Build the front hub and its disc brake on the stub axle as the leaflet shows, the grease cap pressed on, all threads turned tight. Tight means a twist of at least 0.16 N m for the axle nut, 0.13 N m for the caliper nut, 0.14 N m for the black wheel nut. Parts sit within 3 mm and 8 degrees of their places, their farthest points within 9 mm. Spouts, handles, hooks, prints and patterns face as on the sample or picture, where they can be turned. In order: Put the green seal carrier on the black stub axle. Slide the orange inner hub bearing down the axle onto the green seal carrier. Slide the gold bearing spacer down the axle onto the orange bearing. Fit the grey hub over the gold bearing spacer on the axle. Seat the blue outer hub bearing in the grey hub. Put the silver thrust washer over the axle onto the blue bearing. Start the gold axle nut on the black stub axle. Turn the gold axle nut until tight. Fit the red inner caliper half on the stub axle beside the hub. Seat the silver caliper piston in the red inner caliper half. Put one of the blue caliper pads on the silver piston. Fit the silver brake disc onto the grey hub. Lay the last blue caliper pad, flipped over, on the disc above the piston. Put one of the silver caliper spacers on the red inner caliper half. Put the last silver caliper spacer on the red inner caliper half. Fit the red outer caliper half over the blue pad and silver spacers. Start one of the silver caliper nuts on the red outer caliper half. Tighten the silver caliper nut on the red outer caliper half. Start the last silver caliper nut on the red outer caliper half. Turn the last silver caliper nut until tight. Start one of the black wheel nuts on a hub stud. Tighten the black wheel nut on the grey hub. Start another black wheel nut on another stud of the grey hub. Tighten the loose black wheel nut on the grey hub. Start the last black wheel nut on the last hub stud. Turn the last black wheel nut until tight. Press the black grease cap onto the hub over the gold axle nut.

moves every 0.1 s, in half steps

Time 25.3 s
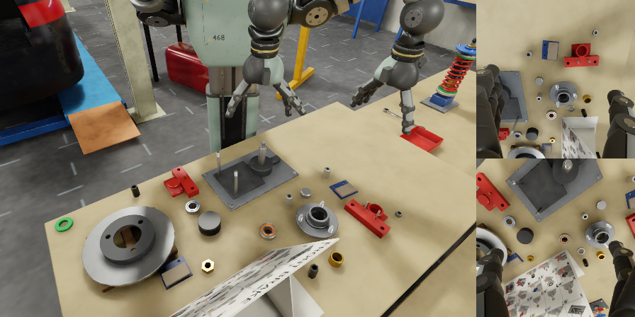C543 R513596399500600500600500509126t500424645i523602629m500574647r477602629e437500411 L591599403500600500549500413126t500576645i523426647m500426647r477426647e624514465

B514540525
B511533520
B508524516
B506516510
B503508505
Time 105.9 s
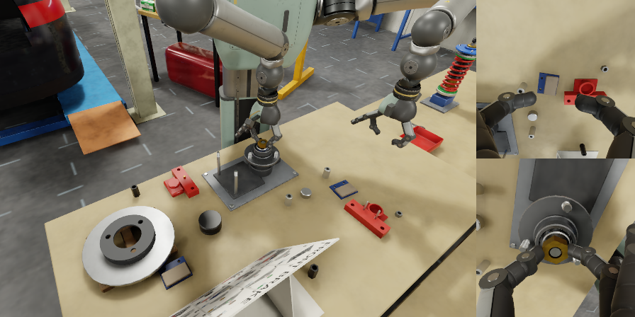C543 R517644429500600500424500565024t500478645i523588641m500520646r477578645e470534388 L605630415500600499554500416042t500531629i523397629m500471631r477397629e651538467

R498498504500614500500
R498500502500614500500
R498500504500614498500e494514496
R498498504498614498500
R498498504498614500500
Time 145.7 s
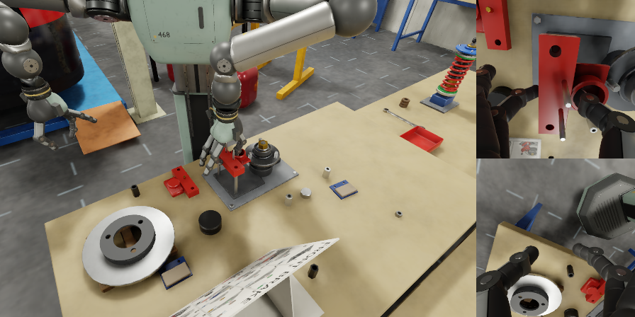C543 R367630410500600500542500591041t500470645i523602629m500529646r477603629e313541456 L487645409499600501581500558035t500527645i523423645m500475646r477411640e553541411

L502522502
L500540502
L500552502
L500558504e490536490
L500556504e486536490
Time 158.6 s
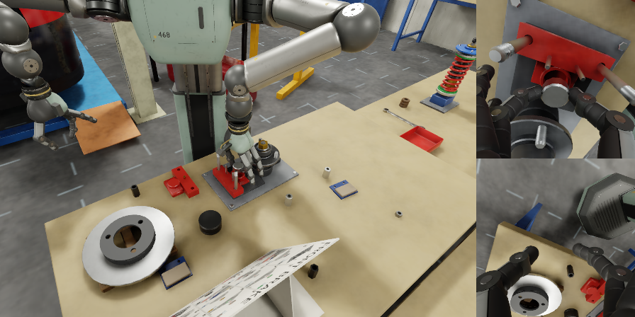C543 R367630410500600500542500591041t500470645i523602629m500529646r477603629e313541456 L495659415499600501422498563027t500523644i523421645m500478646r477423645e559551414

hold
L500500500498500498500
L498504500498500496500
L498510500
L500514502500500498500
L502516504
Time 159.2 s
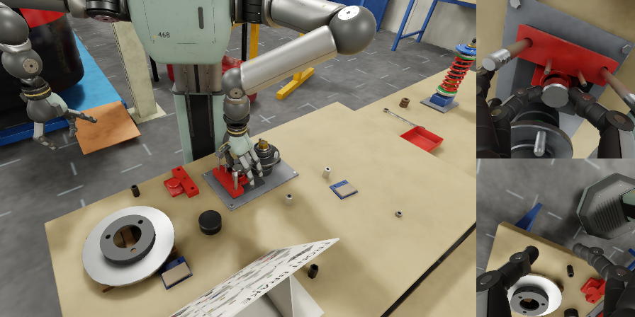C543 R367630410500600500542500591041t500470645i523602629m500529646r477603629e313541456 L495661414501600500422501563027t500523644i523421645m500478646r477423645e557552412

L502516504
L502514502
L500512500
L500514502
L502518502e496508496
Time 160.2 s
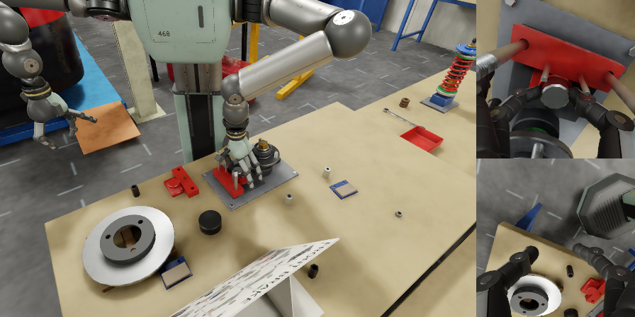C543 R367630410500600500542500591041t500470645i523602629m500529646r477603629e313541455 L495665415502600499422502563027t500523644i523421645m500478645r477423645e555554411

hold
L502512502t500484495m500525492
L502502502t500500501m500501501
L502500502t500501500m500500501
hold
Lt500500499m500499500
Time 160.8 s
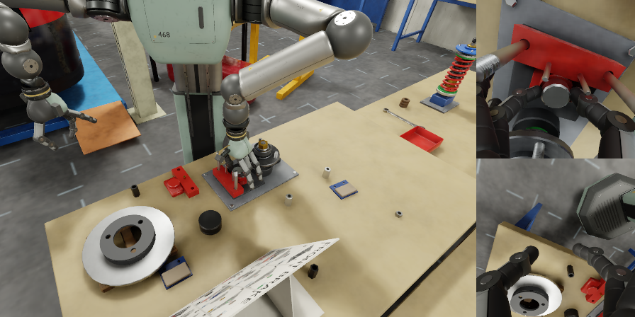C543 R367630410500600500542500591041t500470645i523603629m500529646r477603629e313541455 L495665414502600500422501563031t500526645i523421645m500477645r477423645e555554411

hold
Lt500502500m500496500
Lt500503500
hold
L502498502m500500499
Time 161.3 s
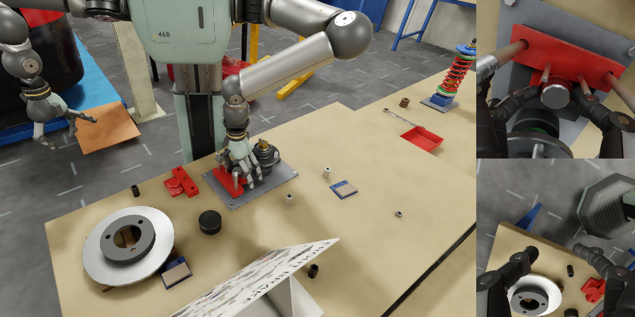C543 R367630410500600500542500591041t500470645i523602629m500529646r477603629e313541456 L495665414501600500422501563037t500528644i523421645m500473646r477423645e555554411

L504490502t500502500i500491495m500499500r500491495
L506480502t500500501i500476484m500499502r500475484
L506474502498500502500t500496501m500502502
L504476502
L502486502t500495500m500505500
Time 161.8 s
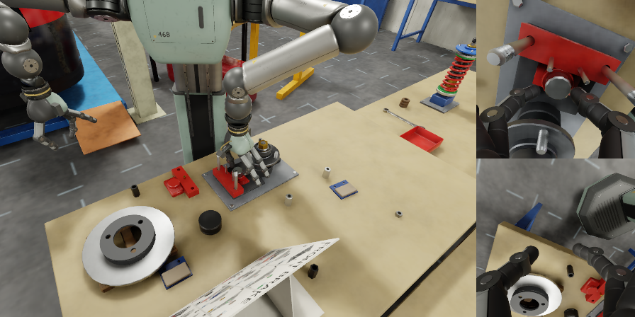C543 R367630410500600500542500591041t500470645i523602629m500529646r477603629e313541456 L496660415500600500422501563035t500527645i523399630m500474647r477399631e558551413

L502494502t500495500m500506500
Lt500495500m500506500
Lt500495500m500506500
Lt500495500m500506500
Lt500495500m500506500
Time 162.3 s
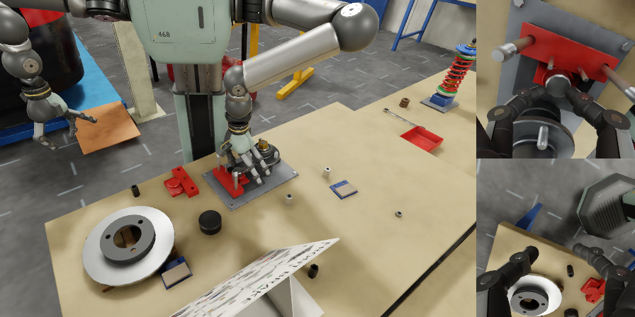C543 R367630410500600500542500591041t500470645i523602629m500529646r477603629e313541456 L496660415500600500422500563020t500520645i523398629m500482647r477398629e558551413

Lt500495500m500506500
Lt500495500m500506500
Lt500495500m500506500
Lt500495500m500506500
Lt500495500m500506500
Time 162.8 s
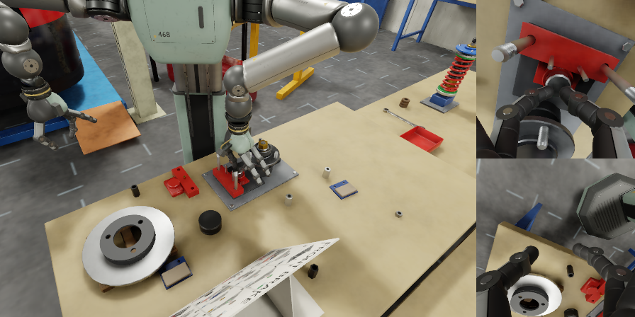C543 R367630410500600500542500591041t500470645i523602629m500529646r477603629e313541456 L496660415500600500422501563005t500513645i523398629m500491647r477398629e558551413

Lt500495500m500505500
Lt500495500
Lt500499500m500503499
L502506502t500491496i500501501m500514493r500502502
L500512502t500488494i500505504m500520489r500506505
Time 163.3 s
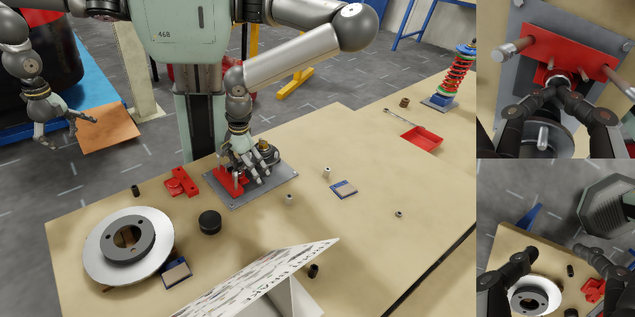C543 R367630410500600500542500591041t500470645i523602629m500529646r477603629e313541456 L496660415500600500422501563000t500509645i523398629m500495647r477398630e558551413

L500516502t500495498i500506505m500508497
L502524502t500486493i500506505m500522488r500506505
L502528500t500477486i500506505m500535475r500506505
L502534500t500472482i500507505m500541467r500507505
L502536500t500473483i500507504r500507505
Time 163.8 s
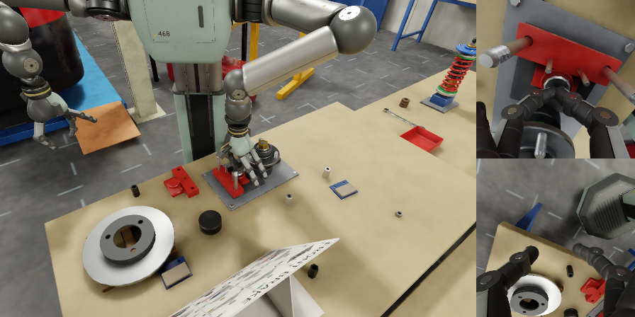C543 R367630410500600500542500591041t500470645i523602629m500529646r477603629e313541455 L496662415500600500422501563000t500506643i523407636m500496645r477407637e558553413

L504534502i500507504m500541469r500506504
L504528502t500474484i500507504r500506504
Lr500504502
Li500505503
Li500505503r500502501
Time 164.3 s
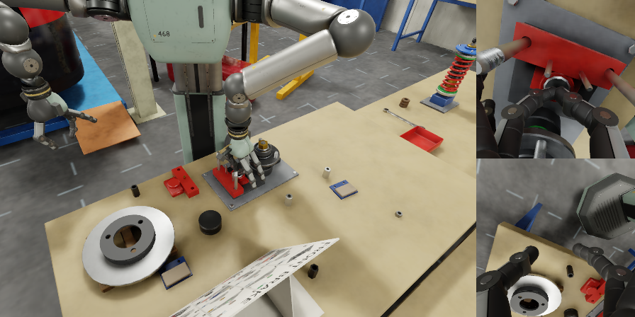C543 R366630410500600500542500591041t500470645i523603629m500529646r477603629e313541455 L496664415500600499422501563000t500506643i523416642m500496645r477415642e558554413

L502520502m500540469r500502501
L502508502t500482490i500497499m500530480r500497498
L502494502t500498498i500486491m500508495r500488492
L502480502t500509502i500481488m500491501r500483488
L502466502498496500500t500510502i500485489m500489501
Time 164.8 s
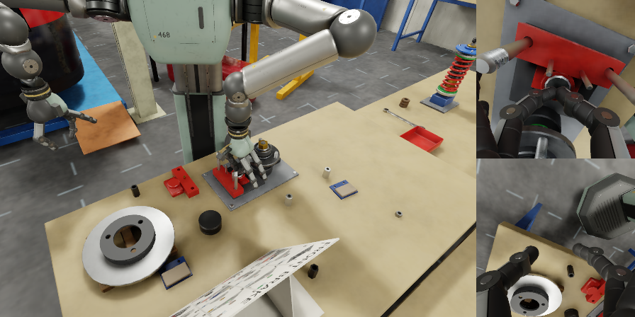C543 R367630409500600500542500591041t500470645i523602629m500529646r477603629e313541455 L496662414500600500422500563000t500509643i523407636m500494645r477406636e558553413

L512450500498482500500i500491493r500491493e514458512
L526438495500466500500i500497497e527452523
L540448487500448500500
L550468481498432500500i500496496
L554486479500426500500
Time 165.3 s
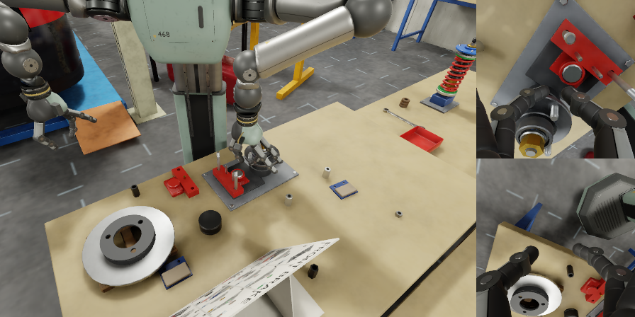C543 R367630410500600500542500591041t500470645i523602629m500529646r477603629e313541456 L503650412501600499404501529014t500517645i523400632m500485647r477397629e567544420

L554496479500424500500t500501500m500499500
L556504481498424500500t500505500m500495500
L554508483498426500500t500508500m500492500
L554508481500426500500t500511500m500490500e531506533
L552508483500424500500t500512500m500489500e525504529
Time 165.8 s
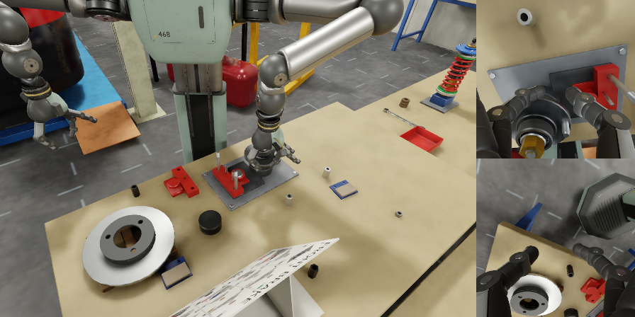C543 R367630410500600500542500591041t500470645i523602629m500529646r477603629e313541456 L518651406500600500409500459028t500523645i523400632m500478647r477397629e578547431

L552510485498424500500t500512500m500488500
L554510489498426498500t500512500m500488500
L554508491498426498500t500512500m500488500
L554508491498426500500t500513500m500488500
L554510495500426500500t500513500m500488500
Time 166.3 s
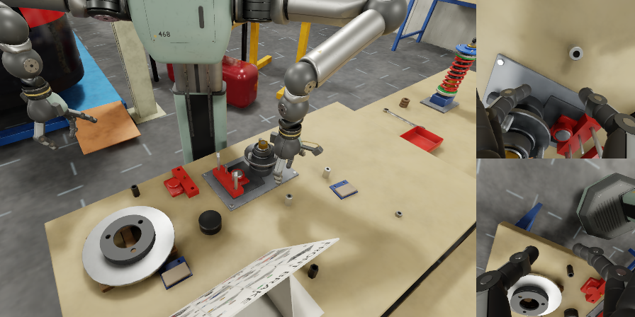C543 R367630410500600500542500591041t500470645i523602629m500529646r477603629e313541456 L532653402500600500457500410062t500540645i523400632m500460647r477397629e585550440

L554510497500424500500
L554508497498424500500e517502532
L556508499498426500500
L554508501498426498500
L554510503500424498500
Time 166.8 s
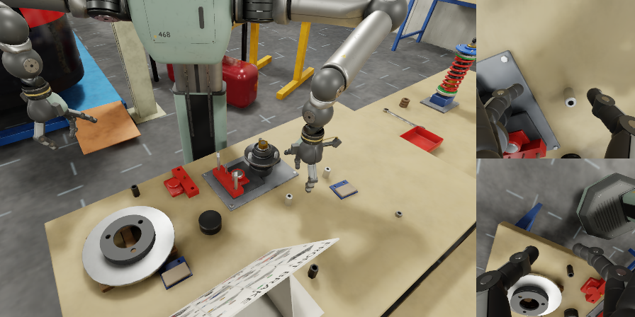C543 R367630410500600500542500591041t500470645i523602629m500529646r477603629e313541456 L548656401500600500527500404079t500549645i523400632m500452647r477397629e590552450

L554508501500424500500
L554508501498426500500
L556508505498426498500
L554508507498426498500
L554508507498424500500
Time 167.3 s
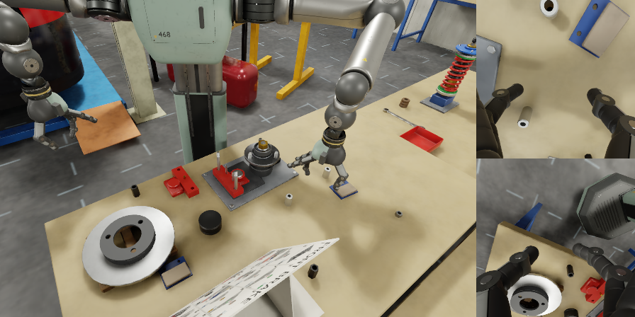C543 R367630410500600500542500591041t500470645i523602629m500529646r477603629e313541456 L563659401500600500584500445079t500549645i523400632m500452647r477397629e594555459

L554510507500426500500
L554508507500426500500
L554508507498424498500
L554510509498424498500e506500516
L552508509500430500500e504498512
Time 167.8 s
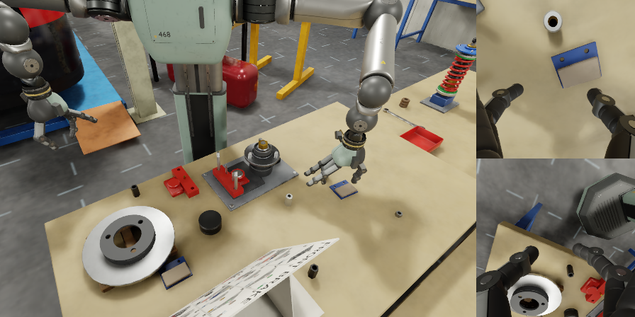C543 R367630410500600500542500591041t500470645i523602629m500529646r477603629e313541455 L577661403500600500600500506079t500549645i523400632m500452647r477397629e596557465

L542504507500442500500e500502510
L530504507500458498500e502502506
L516502506500478498500
hold
hold
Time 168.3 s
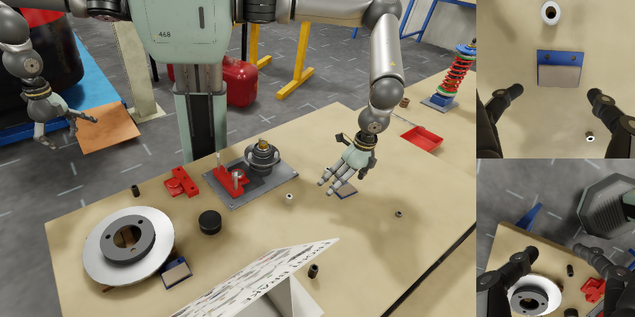C543 R367630410500600500542500591041t500470645i523602629m500529646r477603629e313541455 L585663404500600500590500545079t500549645i523400632m500452647r477397629e596557467

L498496502498500500500
hold
L500502502500500500500
L502512502
L502524504500498500500
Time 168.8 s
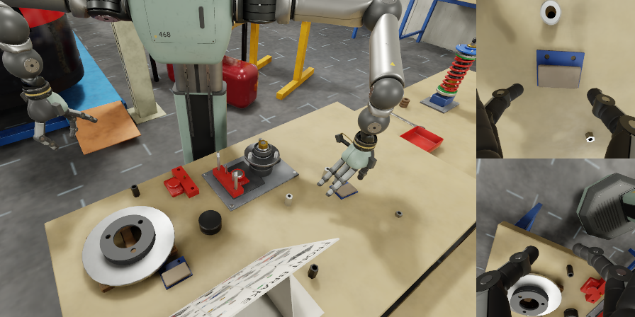C543 R367630410500600500542500591041t500470645i523602629m500529646r477603629e313541455 L586664404500600500589500545079t500549645i523400632m500452647r477397629e596557467

L502532506
L502532508500498500500
L502528506
L500522502
L498518502
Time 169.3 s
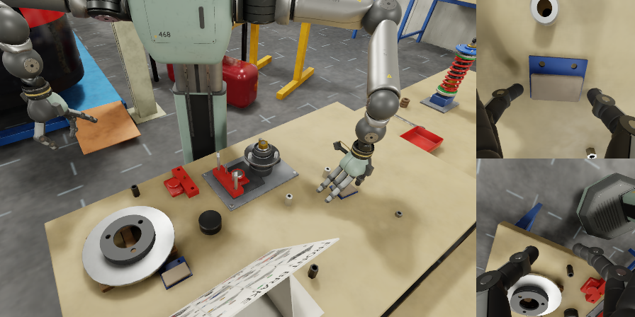C543 R367630410500600500542500591041t500470645i523602629m500529646r477603629e313541455 L586672405500600500589500546079t500549645i523400632m500452647r477397629e595559465

L498512502t500496500i500497497m500503500
Lt500493500m500506500
Lt500490500m500510500
Lt500491500m500512500
Lt500504500m500502500
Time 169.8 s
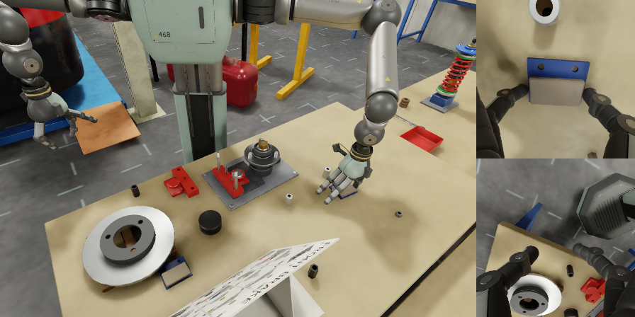C543 R367630410500600500542500591041t500470645i523602629m500529646r477603629e313541455 L586674405500600500589500546065t500542645i523401632m500459647r477397629e595559464

Lt500500499i500498498m500506499r500501501
L500498502i500499499r500503502
L500494502t500494499m500509499r500503503
L500486502t500494499i500499499m500509499r500503502
L500480502t500493499i500499499m500509499r500505504
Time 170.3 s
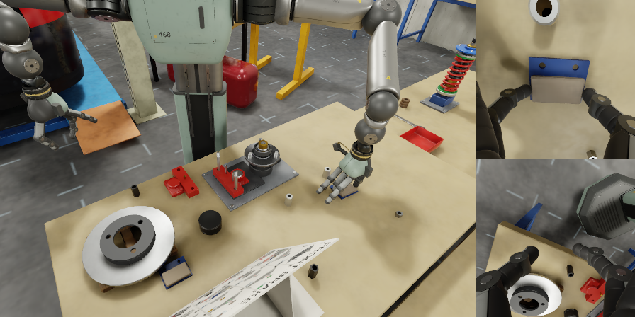C543 R367630410500600500542500591041t500470645i523602629m500529646r477603629e313541455 L586672405500600500589500546060t500542644i523403634m500464646r477401632e595559465

L496468502500504500500t500492500i500500499m500511499
L492454504500512500500r500504503
L482442508500528500500t500493500m500508499r500503502
L468436515500546500500t500498500i500495496m500495501r500493494
L474456513500536500500i500495496
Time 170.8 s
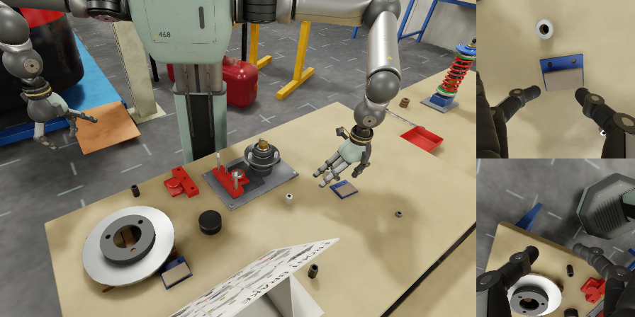C543 R367630410500600500542500591041t500470645i523602629m500529646r477603629e313541455 L582659407500600499597500523044t500534644i523405636m500472646r477402633e597557471

hold
L498498500500502500500i500496497
hold
Li500496497
Li500496496
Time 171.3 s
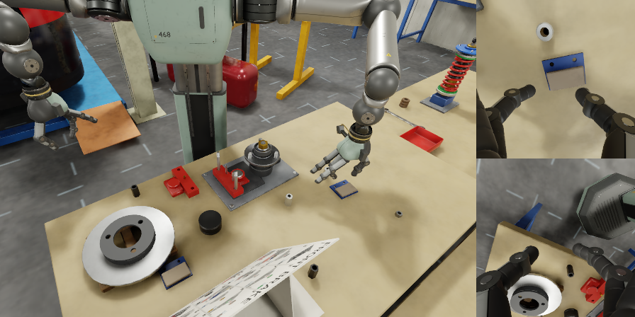C543 R367630410500600500542500591041t500470645i523602629m500529646r477603629e313541455 L581659407500600499598500521049t500534644i523401633m500467646r477398629e597557472

L500500502500498500500t500503500i500496496m500497500
L504504500500492500500t500507500m500494500
L510510498500484500500t500510500m500491500
L514514498500478500500t500512500m500489500
L514516498500476500500t500511500m500489500
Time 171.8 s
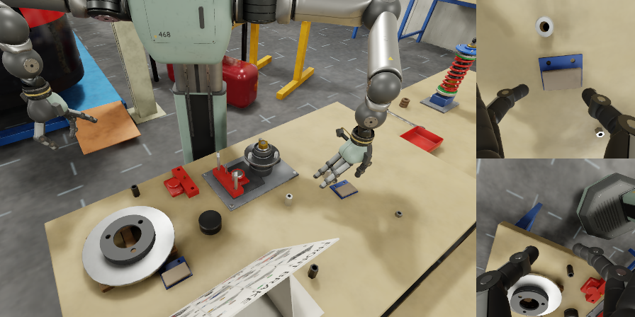C543 R367630410500600500542500591041t500470645i523602629m500529646r477603629e313541455 L584661406500600500594500533069t500544645i523402633m500457646r477398629e597557470

L514516498500478500500
L512518498500480500500
L508522498500484500500
L506524500500488500500
L502526502
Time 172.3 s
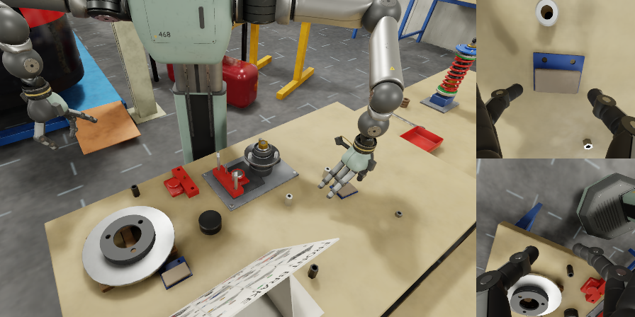C543 R367630410500600500542500591041t500470645i523602629m500529646r477603629e313541455 L587667405500600500588500547080t500550645i523402633m500452646r477398629e596558468

L500528502
L500524502
L498520502
L498516502
L498514502
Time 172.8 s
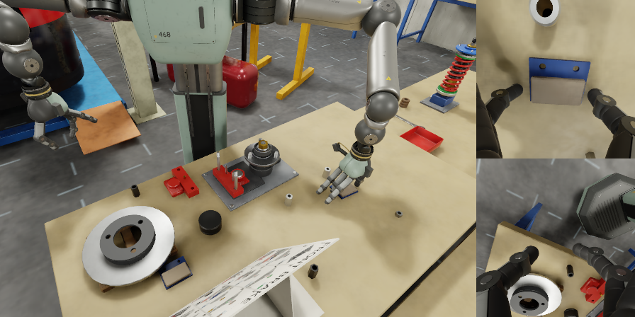C543 R367630410500600500542500591041t500470645i523602629m500529646r477603629e313541455 L587674405500600500588500547080t500550645i523402633m500452646r477398629e595560465

hold
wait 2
Lt500496501m500503501
Lt500492500m500507500
Lt500489500m500510500
Lt500490500m500513500
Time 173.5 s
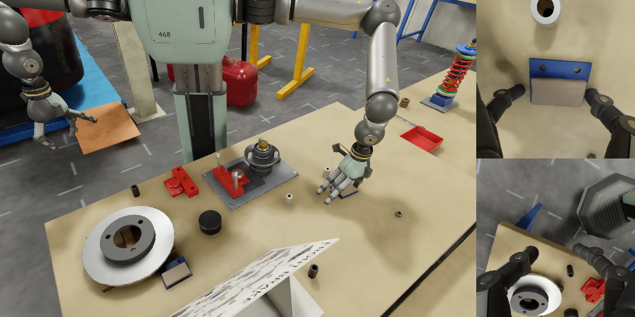C543 R367630410500600500542500591041t500470645i523603629m500529646r477603629e313541455 L586674405499600500588501547070t500544645i523402633m500456646r477398629e595560465

Lt500503500m500502500
Lt500501500i500497497m500507500r500502502
Li500498499r500504503
Lt500494500i500499499m500510500r500504504
Lr500505504
Li500501501
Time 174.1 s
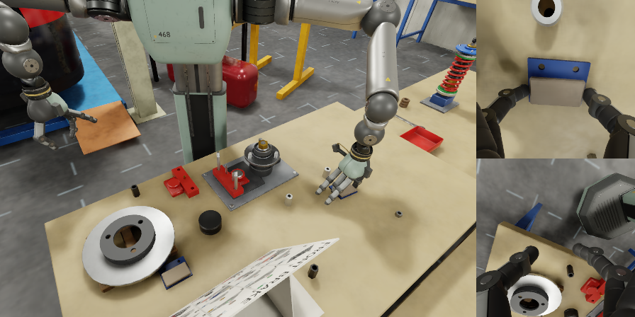C543 R367630410500600500542500591041t500470645i523602629m500529646r477603629e313541455 L586674405499600500588501547064t500543645i523401633m500461646r477402633e595560465

Lt500494499i500503502m500509499
Li500503502m500510499r500502501
L502498502i500501501
L502494502t500495500i500501501
hold
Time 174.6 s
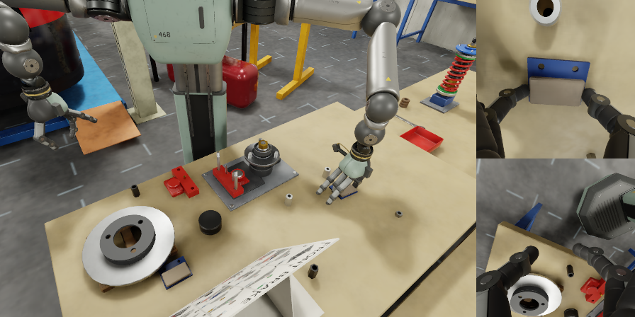C543 R367630410500600500542500591041t500470645i523602629m500529646r477603629e313541455 L586674405500600500588500547062t500542645i523403634m500462646r477406635e595560465

Li500500499
Lt500492500i500501500m500511499r500500501
Lt500491499i500502502m500512498r500502501
Lt500490499i500504503m500514498r500503502
hold
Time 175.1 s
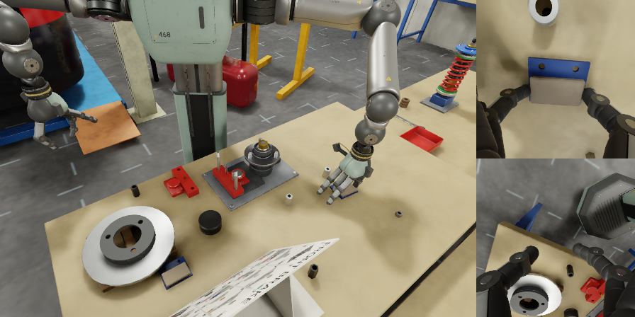C543 R367630410500600500542500591041t500470645i523603629m500529646r477603629e313541455 L587674405500600500588500547061t500542645i523406636m500462646r477408637e595560465

Lt500488498i500502501m500517497r500503502
Lt500487498i500503502m500518497r500503502
L496496502i500504502m500519496r500504502
Lt500486498m500521496r500503502
Lt500485498i500504502m500522496r500503502
Lt500484498i500503502m500524495r500503502
hold
Lt500482497i500503502m500526494r500503502
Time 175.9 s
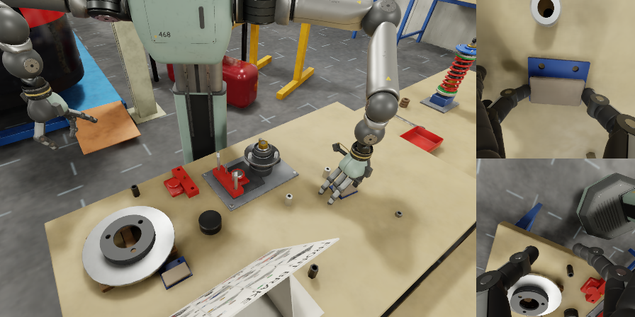C543 R367630410500600500542500591041t500470645i523603629m500529646r477603629e313541455 L586673405500600500588500547060t500541645i523415641m500463646r477414641e595560465

L498496502i500503502m500528493r500504502
L498492502t500481497i500504502m500529493r500504502
L500484502t500480496m500530492r500504502
L500478502t500479496i500503501m500531492r500503502
L496466502500506500500i500503501r500503501
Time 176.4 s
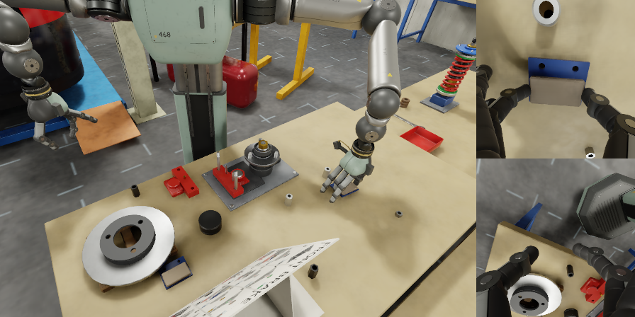C543 R367630410500600500542500591041t500470645i523602629m500529646r477603629e313541455 L586670405500600500588500547060t500541645i523420644m500463646r477420644e596559466

L490450506500514500500
L478436511500532498500
L464430517500554498500
L454436519500568500500i500501501r500501501
L448446521502574500500
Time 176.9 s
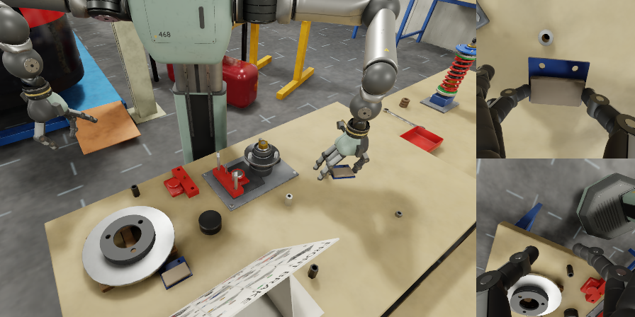C543 R367630410500600500542500591041t500470645i523602629m500529646r477603629e313541455 L578654408500600499600500504060t500541645i523422645m500463646r477422645e597557473

L446454521502578500500
L446458521502578500500
L449460523502578500500
L449458523502578500500
L456464519502566500500
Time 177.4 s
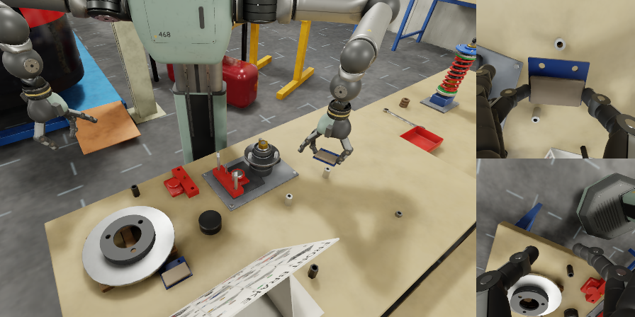C543 R367630410500600500542500591041t500470645i523602629m500529646r477603629e313541455 L564644414501600500577499436060t500540645i523422645m500463647r477422645e597556475

L466476513502548502500
L476482509500536502500
L478482509500534500500
L474480511500540498500
L460474513502558500500
